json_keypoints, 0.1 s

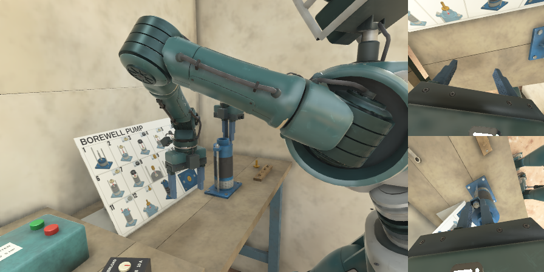R 447 -196 195, 2 -2 -100, -97 24 -2, 19. L 439 94 100, 1 -1 -100, -39 -92 0, 82. Base. Camera 37 639 410, 52 -83 -22, -85 -52 -3
{"right": {"points": [445.0, -194.3, 315.0, 465.7, -201.0, 195.4, 428.0, -191.6, 194.7]}, "left": {"points": [437.7, 94.5, 219.8, 419.2, 47.1, 99.9, 458.4, 140.8, 99.8]}, "base": [0.0, 0.0, 0.000]}

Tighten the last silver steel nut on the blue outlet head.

{"right": {"points": [445.4, -193.6, 314.0, 465.7, -191.7, 194.2, 428.0, -200.8, 193.9]}, "left": {"points": [437.7, 94.7, 219.9, 419.2, 47.3, 100.0, 458.4, 141.0, 99.8]}, "base": [-0.2, 0.0, 0.000]}
